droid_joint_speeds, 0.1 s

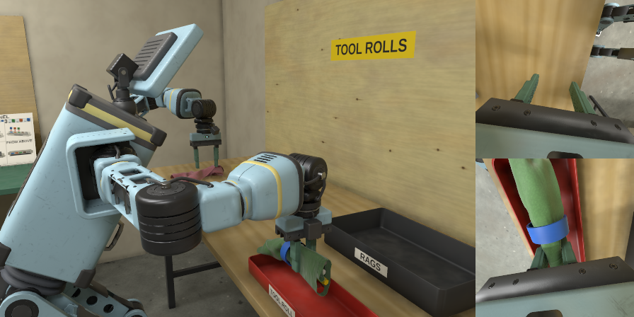R joints 124 87 -90 107 91 -92 -68, 423 -501 80, 0 0 -100, 100 -1 0, 23. L joints 152 47 -112 119 111 -77 -30, 438 190 141, -2 -9 -100, -99 10 1, 61. Torso joints 341. Base. Camera 11 -1136 501, 37 90 -24, 92 -39 -2

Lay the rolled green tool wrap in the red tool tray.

[-0.04, 0.05, 0.01, -0.13, -0.01, 0.03, -0.20, 0.83, 0.00, 0.00, 0.00, 0.00, 0.00, 0.00, 0.00, 0.44, 0.000, 0.000, 0.000, 0.00]
